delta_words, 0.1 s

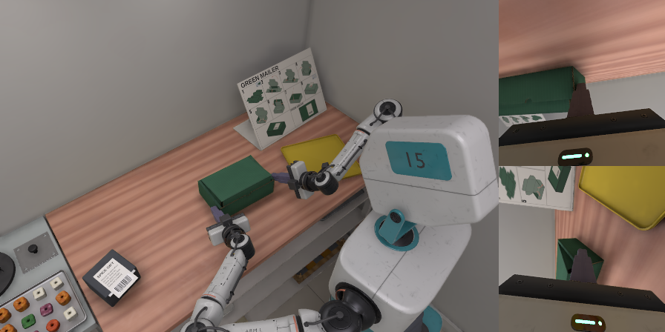R 89 1047 892, -60 55 58, 33 83 -44, 0. L -126 1048 737, -40 43 81, -90 1 -44, 0. Base. Camera 1108, 0 74 67, 100 0 0

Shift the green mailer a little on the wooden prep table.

R left 6 up 17 away 7 tipnear 6 tipright 4 L left 3 up 18 away 9 tipnear 6 cw 1 tipright 4 B500500500
